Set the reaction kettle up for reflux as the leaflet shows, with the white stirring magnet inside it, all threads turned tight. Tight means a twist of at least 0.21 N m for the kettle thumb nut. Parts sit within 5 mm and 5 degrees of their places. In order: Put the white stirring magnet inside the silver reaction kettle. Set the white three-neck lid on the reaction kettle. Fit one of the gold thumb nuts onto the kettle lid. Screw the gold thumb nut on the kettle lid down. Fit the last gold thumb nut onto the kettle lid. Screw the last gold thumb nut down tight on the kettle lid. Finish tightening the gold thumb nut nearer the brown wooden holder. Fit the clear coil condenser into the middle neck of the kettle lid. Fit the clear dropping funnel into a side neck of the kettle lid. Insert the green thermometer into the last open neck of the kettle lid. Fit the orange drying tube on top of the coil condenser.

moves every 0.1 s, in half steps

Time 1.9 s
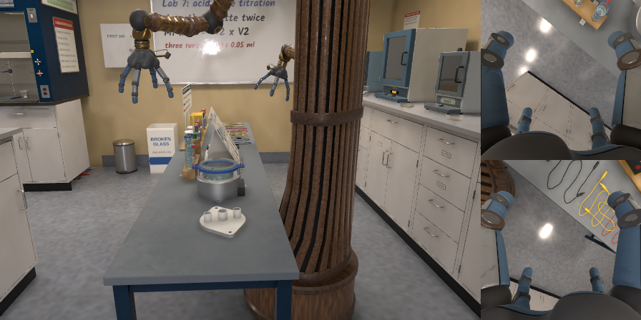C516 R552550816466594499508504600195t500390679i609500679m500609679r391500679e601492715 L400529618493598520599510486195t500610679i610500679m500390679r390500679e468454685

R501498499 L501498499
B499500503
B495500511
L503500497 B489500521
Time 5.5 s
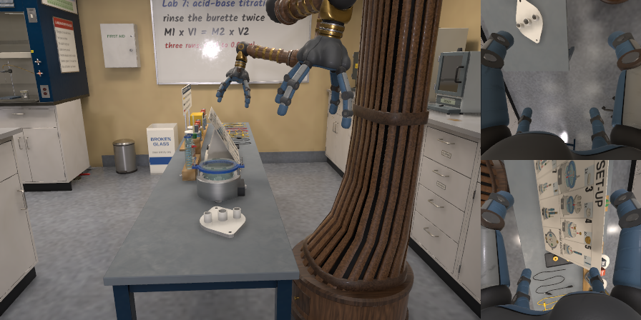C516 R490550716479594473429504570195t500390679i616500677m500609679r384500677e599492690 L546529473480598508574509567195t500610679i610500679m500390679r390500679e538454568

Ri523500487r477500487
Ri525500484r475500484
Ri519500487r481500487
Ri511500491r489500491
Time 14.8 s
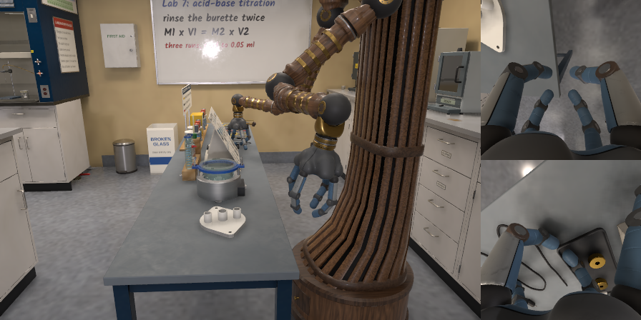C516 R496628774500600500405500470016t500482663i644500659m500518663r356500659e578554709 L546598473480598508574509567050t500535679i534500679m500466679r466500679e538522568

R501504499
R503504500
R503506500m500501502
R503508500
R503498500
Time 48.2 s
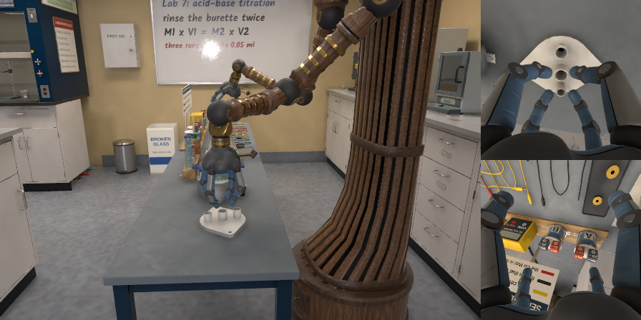C516 R475571785466591525435497424195t500390679i610500679m500609679r389500679e590547736 L484608510500600500588500453050t500535679i534500679m500466679r466500679e548528592

L501536499
L501556499t500495500i496500500m500504500r504500500
L501554499t500494500i495500500m500505500r505500500
L501538499t500494500i495500500m500505500r505500500e501506490
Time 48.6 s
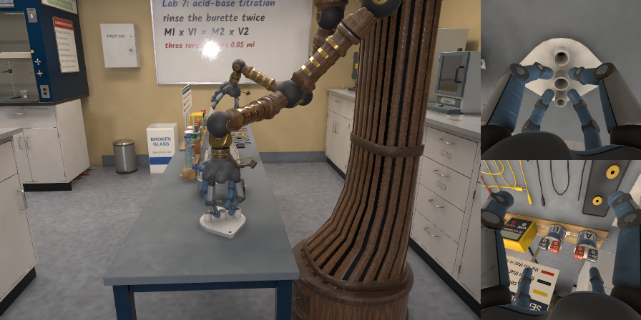C516 R475571785466591525435497424195t500390679i610500679m500609679r390500679e590547736 L484618510500600500588500453042t500531679i531500679m500469679r469500679e550531589

L503518500t500494500i495500500m500505500r505500500e497500497
Lt500494500i495500500m500505500r505500500
L501498499t500494500i495500500m500505500r505500500
Lt500494500i494500500m500506500r506500500
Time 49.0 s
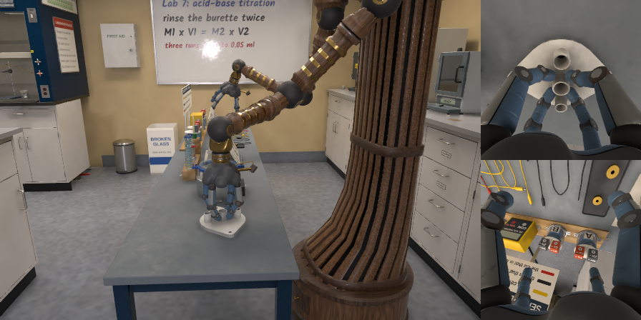C516 R475571785466591525435497424195t500390679i610500679m500609679r390500679e590547736 L484620510500600500588500453031t500525680i526500679m500474679r474500679e550531589

Lt500499499i494500500m500506500r506500500
Lt500496498i497500498m500503498r503500498
Lt500487493i485500491m500515491r515500491
Lt500479489i474500484m500525484r526500484
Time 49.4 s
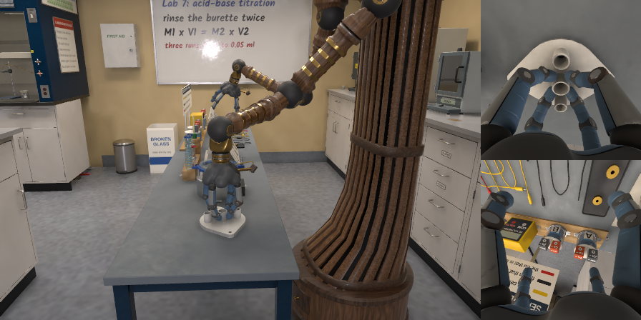C516 R475571785466591525435497424195t500390679i610500679m500609679r390500679e590547736 L484620510500600500588500453026t500523680i523500679m500477679r477500679e550531589

Lt500476486i469500480m500531480r531500480
hold
hold
Lr530501481
L501496499
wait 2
Rt500504500i496500500m500497500r504500500 L501468499
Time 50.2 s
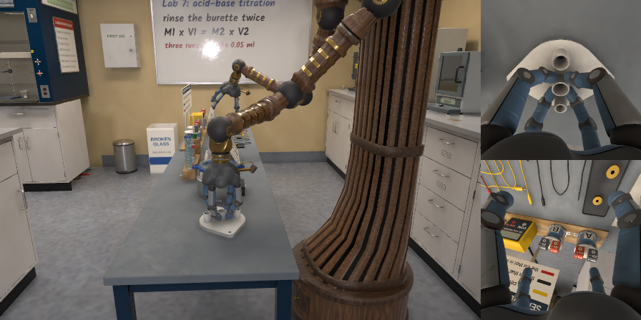C516 R475571785466591525435497424195t500390679i610500679m500609679r391500679e590547736 L484620510500600500588500453025t500521679i522500678m500477678r478500678e550531589

Rt500510500i490500500m500491500r509500500 L503438500
Rt500512500i489500500m500489500r511500500 L501414504500498500500e484478521
Rt500510500i489500499m500490499r511500499 L500398511500494500500e479470527
Rt500507500i489500499m500490499r511500499 L497398528500482500500e479466538
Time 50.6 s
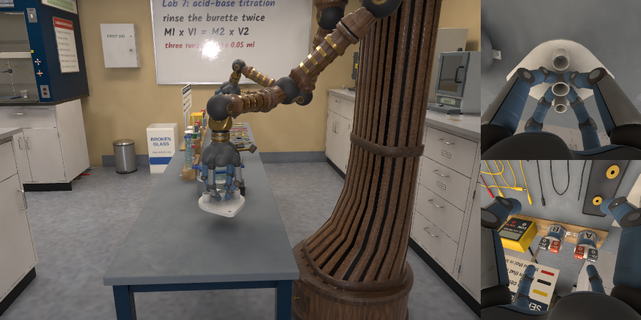C516 R475570785466591525435497424172t500404679i595500679m500596679r405500679e590547736 L484600512499600500590501457025t500521679i522500678m500477678r478500678e547527594

Rt500505500i489500500m500489500r511500500 L497410545501470499500e483464548
Rt500505500i488500500m500488500r513500500 L497428557501464499500e487462552
Rt500506500i487500500m500488500r513500500 L495442558501462499500e491462554
Rt500508500i488500500m500488500r512500500 L494456559501462499500e494466551
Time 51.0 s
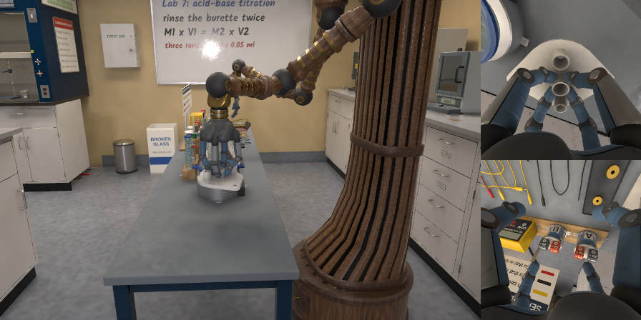C516 R475571785466591525435497424150t500412679i580500679m500581679r420500679e590547736 L483586524499600500598501483025t500521679i522500678m500477678r478500678e546520606

Rt500508500i488500500m500488500r512500500 L495466558500462497500e498468549
Rt500509500i488500500m500488500r512500500 L495476558499462499500e502470548
Rt500509500i488500500m500488500r512500500 L494482559500462500500e505472545
Rt500510500i488500500m500488500r512500500 L495486561503462500500e507472544
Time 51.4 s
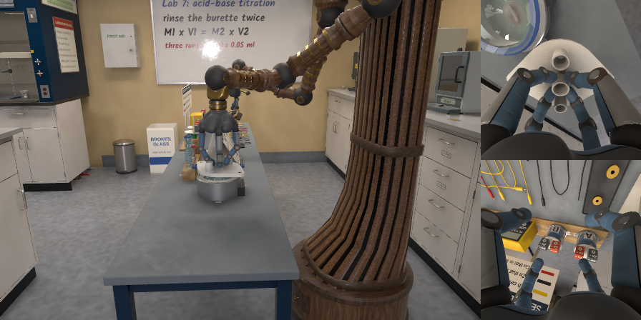C516 R475571785466591525435497424124t500423679i566500679m500567679r435500679e590547736 L481582538500600500599500512025t500521679i522500678m500477678r478500678e547514617

Rt500509500i488500500m500488500r512500500 L497488559501464499500e505472542
Rt500511500i488500500m500488500r512500500 L497488559500464500500e508472542
Rt500512500i488500500m500488500r512500500 L495486558500462500500e510472541
Rt500512500i488500500m500488500r512500500 L494482559500462500500e508468540
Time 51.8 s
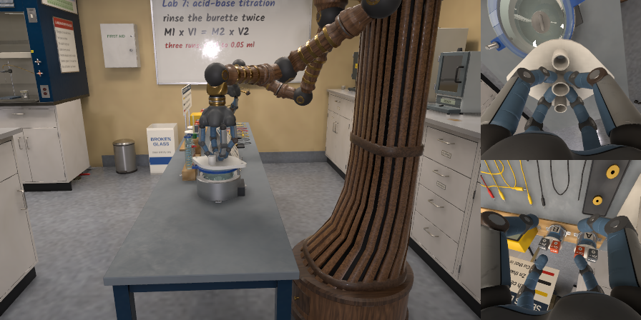C516 R475571785466591525435497424095t500438679i551500679m500552679r449500679e590547736 L480580551500600500592500540025t500521679i522500678m500477678r478500678e550508627

Rt500512500i488500500m500488500r512500500 L495480558501462499500e507468538
Rt500512500i488500500m500488500r512500500 L495474558501462499500e508466537
Rt500513500i488500500m500487500r512500500 L497474557500464500500e511466537
Rt500513500i495500500m500493500r505500500 L495476558501466501500e511466537
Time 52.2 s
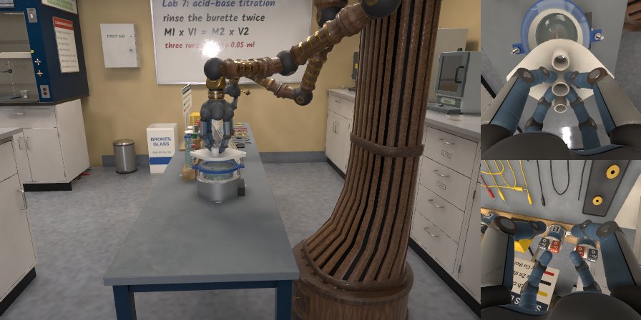C516 R475571785466591525435497424064t500454679i537500679m500537679r463500679e590547736 L478576564500600500577500564025t500521679i522500678m500477678r478500678e552501636

Rt500513500i494500500m500494500r505500500 L497484551500468500500e510472530
Rt500506499i498500499m500498499r502500499 L498508530500480500500e507492513
Rt500505497i488500496m500488496r512500496 L500532511e504508499
Rt500503500i498500500m500498500r502500500 L504528499501498499500
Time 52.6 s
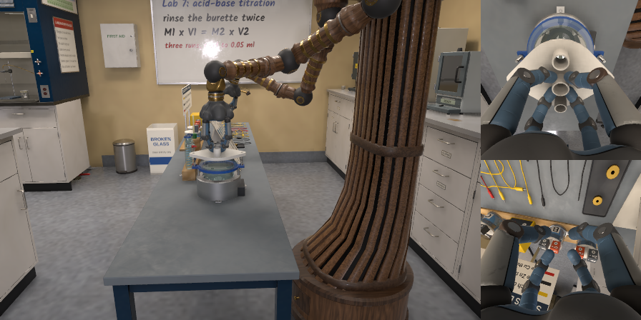C516 R475571785466591525435497424046t500464677i530500677m500530677r470500677e590547736 L478580570500600500568500573025t500521679i522500678m500477678r478500678e555499640

Ri501500501 L503506497
Rt500502502
Rt500503499i496500498m500495498r505500498
Rt500502500i501500500m500501500r499500500
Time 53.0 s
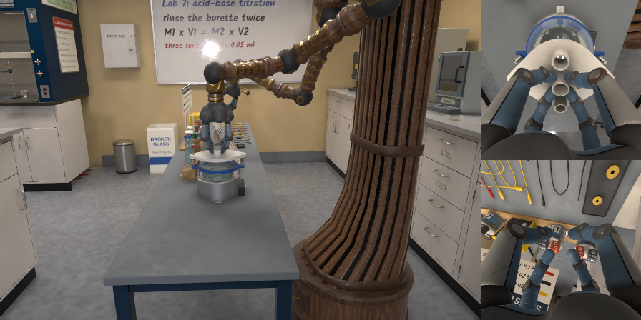C516 R475571785466591525435497424043t500467678i530500678m500530678r470500678e590547736 L478580570501600500568499574025t500521679i522500678m500477678r478500678e554500639

Li471501481m500531480
L501496501
L501498504
L501498507
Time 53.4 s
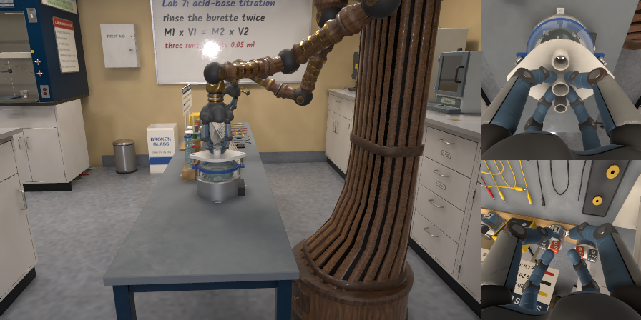C516 R475571785466591525435497424045t500467679i533500678m500532679r468500678e590547736 L478580571501600500568499574025t500521679i522500678m500477678r478500678e555500640

L503498509
L501498510
L501498510
L501498510
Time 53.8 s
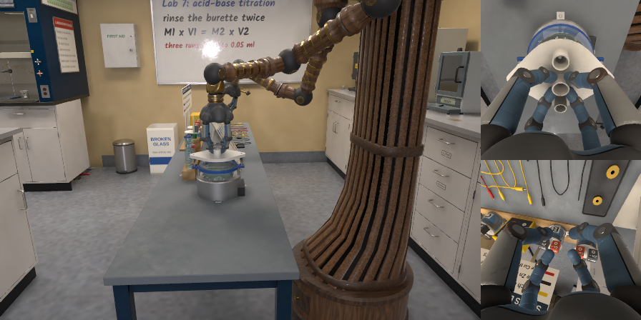C516 R475571785466591525435497424045t500467679i533500678m500532679r468500678e590547736 L477581574501600500568499574025t500521679i522500678m500477678r478500678e556500641

L503498509
L503498509
L503498509
L501498510
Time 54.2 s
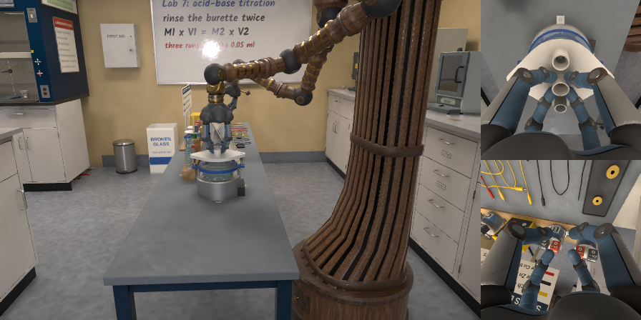C516 R475571785466591525435497424045t500467679i533500678m500532679r468500678e590547736 L477581576501600500568499574025t500521679i522500678m500477678r478500678e557500642

L501500510
L503500509
L503502506
L503504500
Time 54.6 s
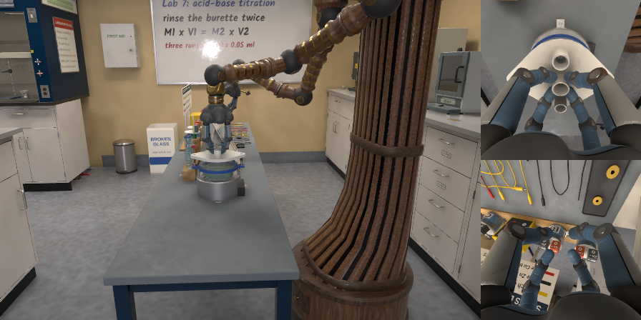C516 R475571785466591525435497424045t500467679i533500678m500532679r468500678e590547736 L477583578501600500568499574025t500521679i522500678m500477678r478500678e558500642

L503506497
L503506497
L501508499
L501508499
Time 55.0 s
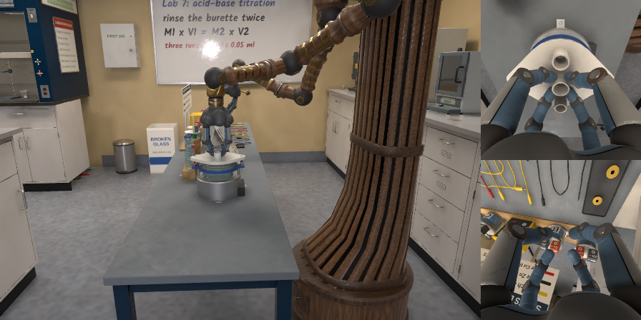C516 R475571785466591525435497424045t500467679i533500678m500532679r468500678e590547736 L477585578501600500568499574025t500521679i522500678m500477678r478500678e558501642

L503506497
L503506497
L504506499
L503506500
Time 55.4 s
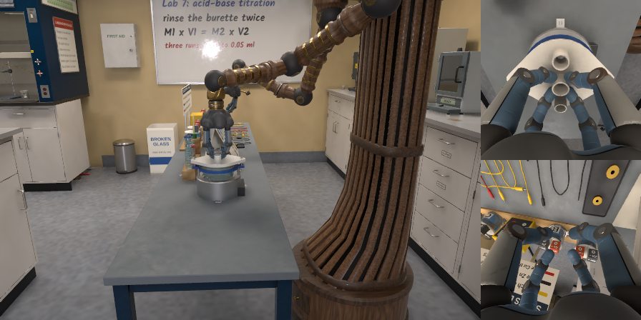C516 R475571785466591525435497424045t500467679i533500678m500532679r468500678e590547736 L477588578501600500568499574025t500521679i522500678m500477678r478500678e558502641

L501506499
L501504499
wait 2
L501498499t500483490i478501487m500524486r523501486
Lt500494497i492501496m500509496r508500496
Lt500501500i501500500m500499500r499500500
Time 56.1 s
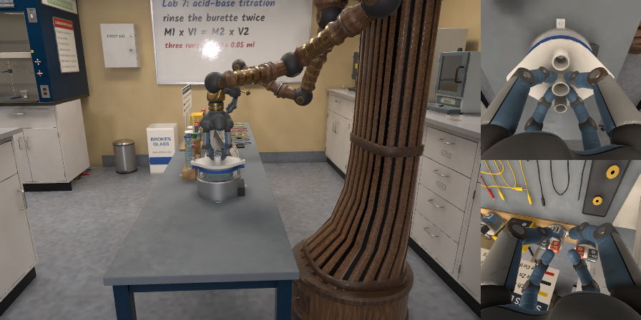C516 R475571785466591525435497424045t500467679i533500678m500532679r468500678e590547736 L477589578501600500568500574026t500522679i523500678m500477679r477500679e559503641

Lt500501500i501500500m500499500r499500500
Lt500501500i501500500m500498500r499500500
Lt500502499i502500499m500498499r498500499
Lt500506499i505500499m500495499r495500499
Lt500510499i510500500m500491500r490500500
Lt500508500i508500501m500493501r493500501
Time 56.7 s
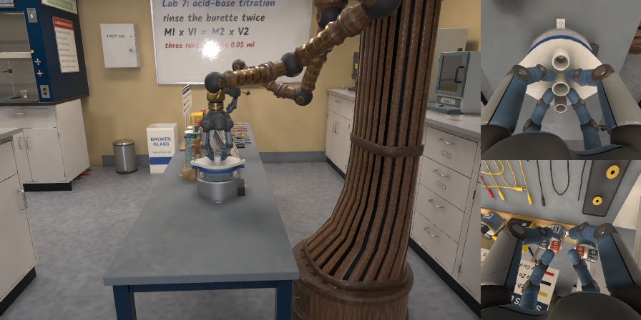C516 R475571785466591525435497424045t500467679i533500678m500532679r468500678e590547736 L477589578501600500568499574036t500528679i527500678m500472678r472500678e558503641

hold
hold
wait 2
L503496497
L503492497
